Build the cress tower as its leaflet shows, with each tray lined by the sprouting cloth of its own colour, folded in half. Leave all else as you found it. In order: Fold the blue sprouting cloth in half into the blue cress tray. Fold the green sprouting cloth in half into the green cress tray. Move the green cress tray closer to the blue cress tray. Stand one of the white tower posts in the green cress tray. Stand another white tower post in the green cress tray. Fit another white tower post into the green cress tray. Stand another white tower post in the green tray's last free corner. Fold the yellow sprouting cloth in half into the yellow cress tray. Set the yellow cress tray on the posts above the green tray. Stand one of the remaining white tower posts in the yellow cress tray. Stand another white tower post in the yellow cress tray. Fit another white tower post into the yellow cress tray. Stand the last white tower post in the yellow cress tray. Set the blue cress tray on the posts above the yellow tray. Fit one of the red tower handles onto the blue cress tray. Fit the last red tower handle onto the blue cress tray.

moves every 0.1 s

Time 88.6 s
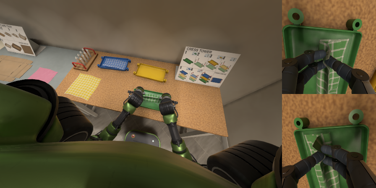C562 R545679325507596527477528407000t500483642i512494643m488494643e563654215 L499679338507596527519472594000t500500643i512486643m488490647e438654244

R498507493505500499500 L498507494504500499500
R499507493 L498507493504500499500
R499508494504500499500 L498507493504500499500
R499507494504500499500 L498507494504500499500
R499507494504500499500 L499507494504500499500
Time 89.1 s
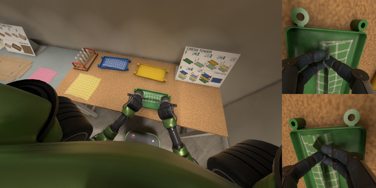C562 R544682323508594532477533408000t500484642i512494643m488494643e566652210 L498682336508595532519467593000t500500643i512486643m488490647e433653240

R499506495504500500500 L499507495504500499500
R499506495503500500500 L499506495
R499505496 L498505496503500500500
R499504497502500499500 L499503497
R500503497 L499503498
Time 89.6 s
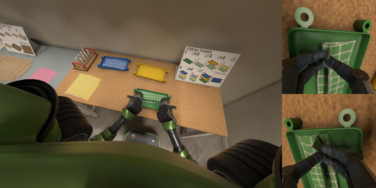C562 R544685322508593536477537410000t500484642i512494643m488494643e568651207 L498685335508593536519463591000t500500643i512486643m488490647e430652238

hold
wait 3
R500500500
R500501500 L500501499
R500502500 L500503500
R500503500 L500504500
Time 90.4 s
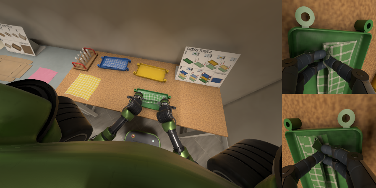C562 R544685322509593536478537410000t500484642i512494643m488494643e568651207 L498685334508593536519463591000t500500643i512486643m488490647e429652238

R500504501 L500504501
R501504501 L500504502
R501504502 L500503502
L500503503
R501502503 L501502503
